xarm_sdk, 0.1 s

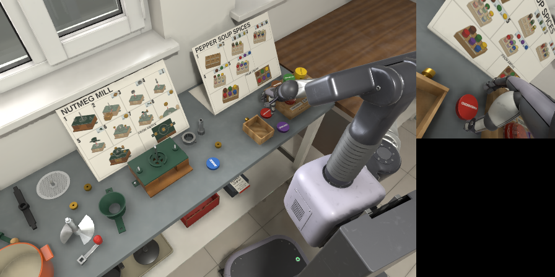R 569 -191 54, 0 0 -100, 100 -9 0, 67, tips 13 -1 104, 20 79 105, 6 79 105, -9 34 55. Base. Camera -162 418 1019, 55 -25 -79, -41 -91 0
arm.set_servo_cartesian([568.5, -191.3, 54.5, -180.0, 0.2, 84.9])
arm.set_gripper_position(709)
arm.move_thumb(12.8, -0.7, 104.2)
arm.move_index(19.7, 78.8, 105.4)
arm.move_middle(5.7, 79.4, 105.2)
arm.move_ring(-8.5, 33.5, 55.3)
base.move(0.0, 0.0, 0.0)

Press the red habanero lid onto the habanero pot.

arm.set_servo_cartesian([568.2, -191.7, 47.6, -180.0, 0.2, 84.9])
arm.set_gripper_position(708)
arm.move_thumb(13.0, -1.1, 104.2)
arm.move_index(19.7, 78.6, 105.4)
arm.move_middle(5.8, 79.8, 105.2)
arm.move_ring(-8.3, 33.5, 54.9)
